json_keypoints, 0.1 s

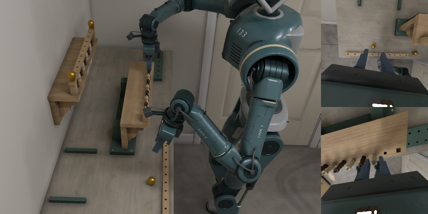R 452 -167 210, 0 0 -100, 1 -100 0, 26. L 397 329 223, 35 -5 -94, -17 -99 -1, 36. Base. Camera 376 1169 1094, 1 -77 -64, -100 -3 2
{"right": {"points": [452.5, -166.4, 329.6, 452.2, -143.4, 209.5, 452.7, -189.8, 209.6]}, "left": {"points": [355.1, 335.5, 335.5, 392.2, 301.5, 223.0, 401.5, 356.7, 223.3]}, "base": [0.0, 0.0, 0.000]}

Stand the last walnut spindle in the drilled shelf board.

{"right": {"points": [450.7, -184.8, 360.2, 450.4, -161.7, 240.2, 450.7, -208.0, 240.3]}, "left": {"points": [355.4, 335.5, 335.7, 392.5, 301.5, 223.2, 401.8, 356.7, 223.5]}, "base": [0.0, -0.1, 0.000]}
